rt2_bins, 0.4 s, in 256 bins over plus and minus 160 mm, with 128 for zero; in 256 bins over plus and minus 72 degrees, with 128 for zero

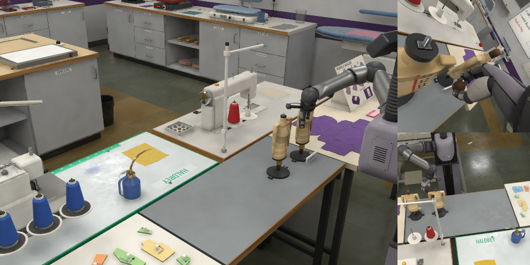R 479 -199 1003, -1 -1 -100, 50 -87 0, 18, tips 13 24 104, 20 54 106, 4 54 105, -8 36 47. Base. Camera -314 1421 1795, 59 -68 -43, -75 -66 0

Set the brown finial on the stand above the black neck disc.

0 154 164 174 129 128 128 245 128 129 128 128 128 128 128 128 128 128 128 128 128 128 128
